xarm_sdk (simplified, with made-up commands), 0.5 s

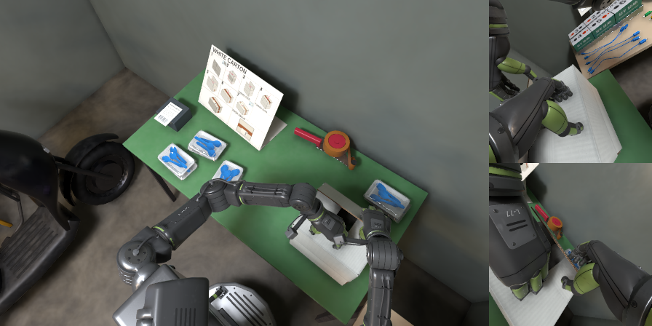R 574 -164 290, 8 4 -100, 88 47 9, 43, tips 16 27 123, 21 85 125, 4 83 124, -13 84 121, -27 86 110. L 483 -96 243, 0 0 -100, -20 98 0, 62, tips 15 -8 124, 20 -85 125, 4 -85 125, -13 -86 122, -27 -88 109. Base. Camera 159 -150 1311, 29 36 -89, 69 -72 -7
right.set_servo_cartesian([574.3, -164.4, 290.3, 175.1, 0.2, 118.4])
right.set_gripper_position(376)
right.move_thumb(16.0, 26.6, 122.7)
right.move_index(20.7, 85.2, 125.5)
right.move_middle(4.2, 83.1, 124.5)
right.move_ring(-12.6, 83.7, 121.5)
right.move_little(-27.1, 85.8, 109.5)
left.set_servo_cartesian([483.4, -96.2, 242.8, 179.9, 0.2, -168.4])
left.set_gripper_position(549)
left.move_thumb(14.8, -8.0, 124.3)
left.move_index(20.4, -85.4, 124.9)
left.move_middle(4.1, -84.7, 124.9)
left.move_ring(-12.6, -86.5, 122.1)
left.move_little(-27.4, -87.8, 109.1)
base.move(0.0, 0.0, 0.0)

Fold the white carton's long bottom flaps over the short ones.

right.set_servo_cartesian([557.2, -162.0, 252.3, 180.3, 0.0, 118.6])
right.set_gripper_position(285)
right.move_thumb(15.7, 27.7, 123.5)
right.move_index(20.5, 72.6, 125.1)
right.move_middle(4.2, 73.9, 125.5)
right.move_ring(-12.6, 74.0, 121.4)
right.move_little(-27.1, 76.0, 109.5)
left.set_servo_cartesian([484.1, -93.4, 232.2, 178.7, -0.1, -168.3])
left.set_gripper_position(566)
left.move_thumb(12.7, -9.5, 123.7)
left.move_index(21.4, -85.4, 125.9)
left.move_middle(2.3, -91.1, 127.9)
left.move_ring(-13.4, -86.3, 121.7)
left.move_little(-28.3, -88.7, 109.1)
base.move(0.1, -0.1, 0.0)
